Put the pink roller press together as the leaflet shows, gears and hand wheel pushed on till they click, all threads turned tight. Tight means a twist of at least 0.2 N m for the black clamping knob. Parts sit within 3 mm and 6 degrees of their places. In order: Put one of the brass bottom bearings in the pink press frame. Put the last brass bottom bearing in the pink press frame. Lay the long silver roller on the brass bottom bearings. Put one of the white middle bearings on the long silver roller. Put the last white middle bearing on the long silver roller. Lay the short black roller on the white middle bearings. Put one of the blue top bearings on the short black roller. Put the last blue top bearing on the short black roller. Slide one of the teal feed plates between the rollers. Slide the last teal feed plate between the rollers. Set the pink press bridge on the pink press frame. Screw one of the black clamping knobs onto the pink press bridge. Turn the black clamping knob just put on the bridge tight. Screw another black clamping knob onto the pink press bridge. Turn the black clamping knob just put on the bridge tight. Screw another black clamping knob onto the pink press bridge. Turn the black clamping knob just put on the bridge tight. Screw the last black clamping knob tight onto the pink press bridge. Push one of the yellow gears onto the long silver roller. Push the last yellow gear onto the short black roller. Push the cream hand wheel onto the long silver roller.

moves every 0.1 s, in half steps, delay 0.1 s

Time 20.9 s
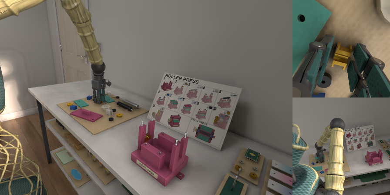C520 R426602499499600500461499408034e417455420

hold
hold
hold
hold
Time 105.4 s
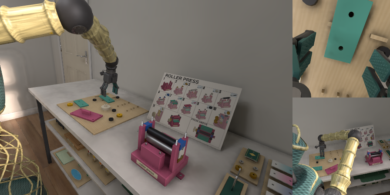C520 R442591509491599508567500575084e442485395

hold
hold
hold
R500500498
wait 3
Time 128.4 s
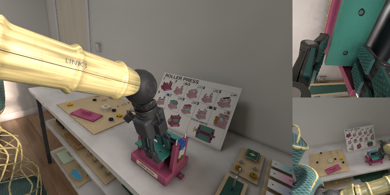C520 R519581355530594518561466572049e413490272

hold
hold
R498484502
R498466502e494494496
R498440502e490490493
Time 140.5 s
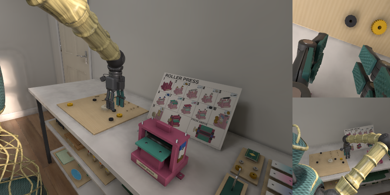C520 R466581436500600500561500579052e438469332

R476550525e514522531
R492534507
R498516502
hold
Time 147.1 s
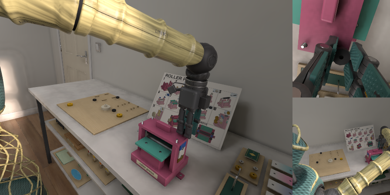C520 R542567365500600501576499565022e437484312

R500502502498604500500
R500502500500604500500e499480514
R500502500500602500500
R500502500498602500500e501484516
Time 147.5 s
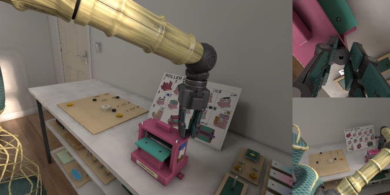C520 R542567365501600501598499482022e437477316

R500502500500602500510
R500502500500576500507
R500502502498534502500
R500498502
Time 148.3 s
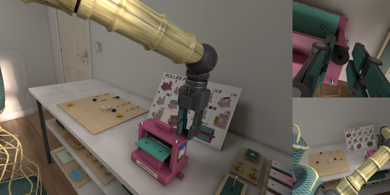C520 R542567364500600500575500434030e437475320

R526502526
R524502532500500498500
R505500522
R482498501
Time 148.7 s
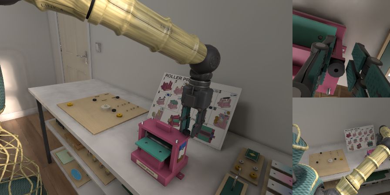C520 R546568369500600500575500434029e439477325

R469496478e482486461
R462496466e477486448
R460496463e475486448
R476496470e484494465
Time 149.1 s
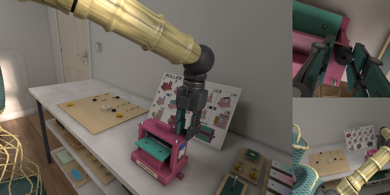C520 R539568363501600500575499434030e435473315

R495496482e495500488
R516498501
R529500524
R538500536
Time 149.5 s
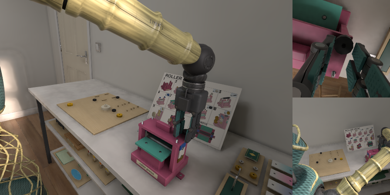C520 R540568362500600501575500434030e435473315

R540500539
R524500534
R505500520
R482500501
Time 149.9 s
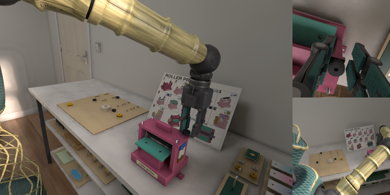C520 R546568369500600500575500434029e439476325

R469496480
R462496466e477484448
R460496463e475486446
R476496468e482492465
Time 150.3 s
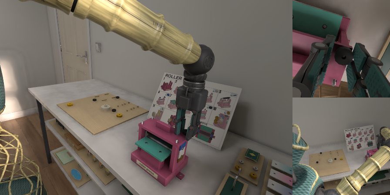C520 R540568364501600500575499434030e436474318

R495496482e495502488
R516498501
R529500524
R536500536
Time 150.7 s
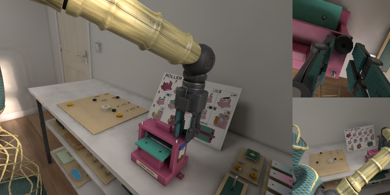C520 R540568362500600501575500434030e435474315

R540500539
R524500534
R505498522
R484500501
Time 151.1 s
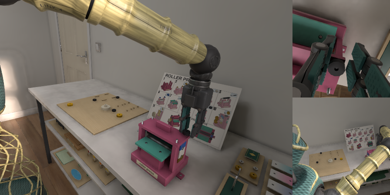C520 R546568369500600500575500434029e439477324

R469498478
R462498466e477484448
R460496463e475486446
R476496468e482492463
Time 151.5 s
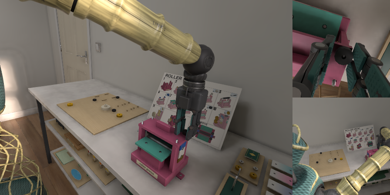C520 R540568364501600500575499434030e436474318

R495496482
R514498501
R529500524
R536500536
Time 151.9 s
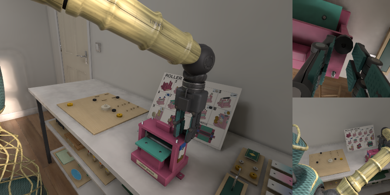C520 R540568362500600500575500434030e435473315

R540500539
R524500534
R505498522
R482498501
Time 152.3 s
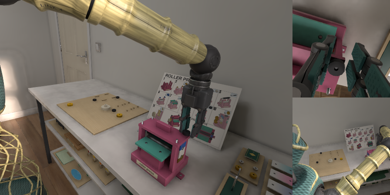C520 R546568369500600500575500434029e439477325

R469496478
R462498466e477486448
R460496463
R476496468
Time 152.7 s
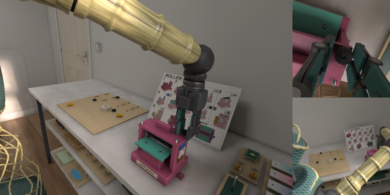C520 R540568364501600500575499434030e436473318

R495496482
R514498501
R529500524
R538500536
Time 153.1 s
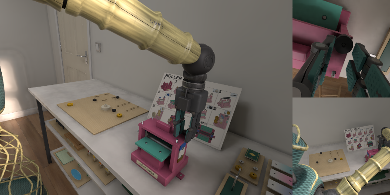C520 R540568362500600501575500434030e435473315

R540500539
R524500534
R505500520
R482500501
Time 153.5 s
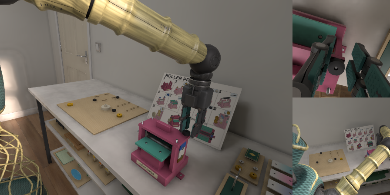C520 R546568369500600500575500434029e439476325

R469498478e482486461
R462496466e477486448
R460496463e475486448
R476496470
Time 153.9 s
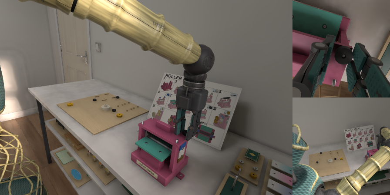C520 R540568364501600500575499434030e436474318

R495496482
R514496501
R529500524
R536500536
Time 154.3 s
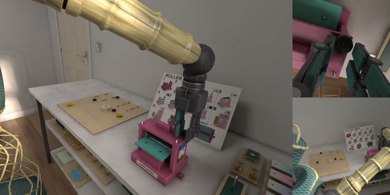C520 R540568362500600500575500434030e435473315

R540500539
R526500534
R510500527
R490502501
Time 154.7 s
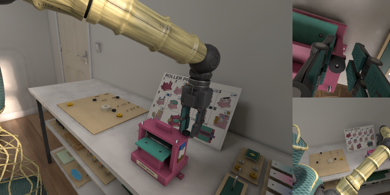C520 R546568369500600500575500434029e439476325

R476498472
R476496468500500500484
R487496485
hold
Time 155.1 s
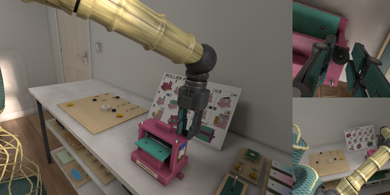C520 R542567365501600500575500434023e437474320

hold
hold
hold
R500502502500544500500e500498502
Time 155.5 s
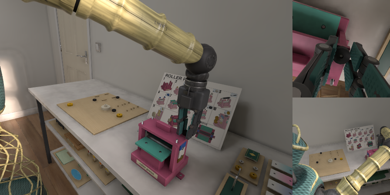C520 R542567365500600500575500434022e437474320

R500502502500586500500
R500502500500602500500
R500502500500604500500e499480524
R500500500500604500500
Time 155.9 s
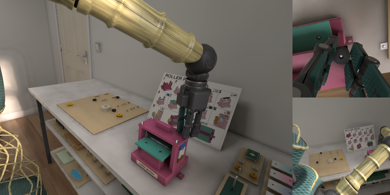C520 R542568365500600501516501401024e436470323

R500500500498598500500
R500500500498564500500e501488518
hold
hold
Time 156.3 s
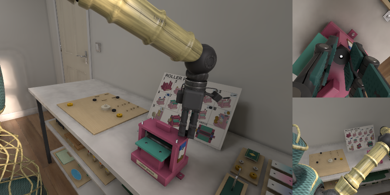C520 R542568365500600500470500404022e436467327

hold
R500500500500530500500
R500500500500554500500
R500500500500538500500
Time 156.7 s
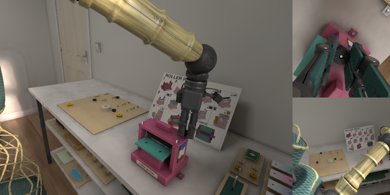C520 R542568365500600500456500410022e436467328

R500500500500514500500
hold
hold
R500498500500502500514
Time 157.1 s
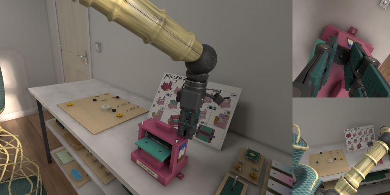C520 R542568365500600500447500415022e436466329

hold
hold
hold
hold
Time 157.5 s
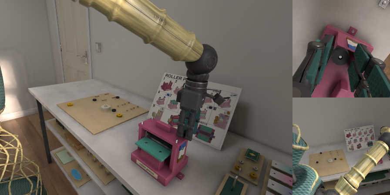C520 R542568365500600501447500415036e436466329

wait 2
R498484502
R496468504500500500516
R487452515500496500500
R476448531498488500500e482468497
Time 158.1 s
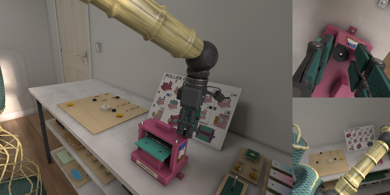C520 R542565365500600501446501416039e435464329

R459462554498478500500
R441484575500470500500
R426500592500464500500
R420506601500460502500e485472513
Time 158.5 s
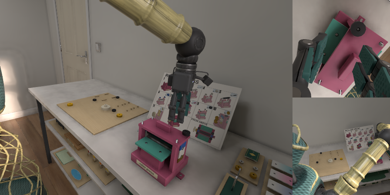C520 R533557376500600500460500408052e431456330

R418512601500460502500e491480515
R420522601502460502500e495484524
R422528601502460502500e500488530
R422532599500460500500e504494534
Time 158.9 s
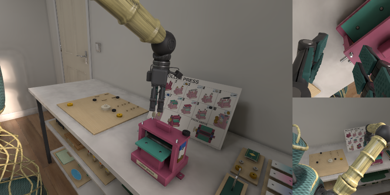C520 R515560398500600500490500400052e428450335

R420532599500460500500e506496538
R420534599500460502500e507500545
R422534599502460502500e507502549
R422534599502460502500e509506553
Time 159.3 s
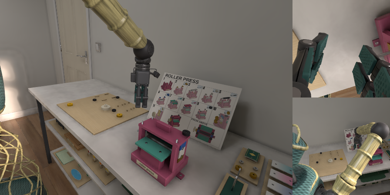C520 R498567421500600499521499402052e429449344

R422532599500462500500e509508557
R420532599500462500500
R420534599502460502500
R422534597502460502500e510516567
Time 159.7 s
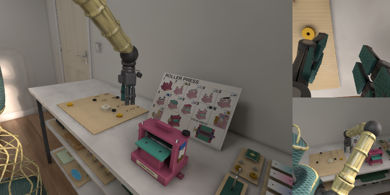C520 R480575443500600499550499413052e431450358

R424534595502462500500e508518567
R428534590502464500500e506520568
R444538571500472500500e506524561
R461546550500480500500
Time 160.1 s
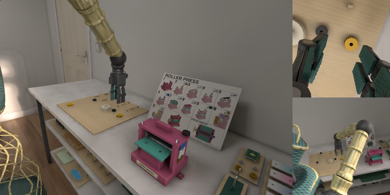C520 R462584466500600499575499434052e433455377

R478542527502490500500
R494532508502496500500
R498516500
hold
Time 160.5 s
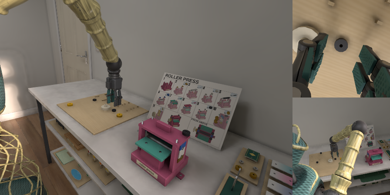C520 R458592471500600499579499439052e434458382

R500500500
hold
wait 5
R500500498500500500484
hold
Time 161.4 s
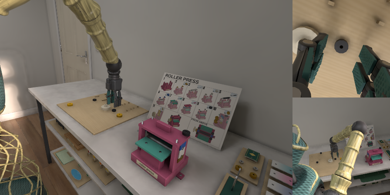C520 R458592471500600500579499439052e434458382

hold
hold
R500506502
R500518502
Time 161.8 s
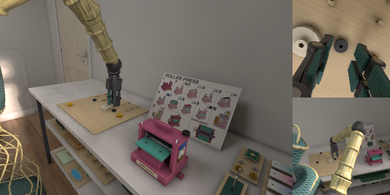C520 R458592471500600500579500439036e434458381

R500530500
R500538500e511526509
R500536500
R500530500
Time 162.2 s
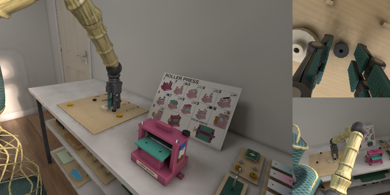C520 R458598471500600499579500439036e435462383

R498518500
R498508500
hold
hold
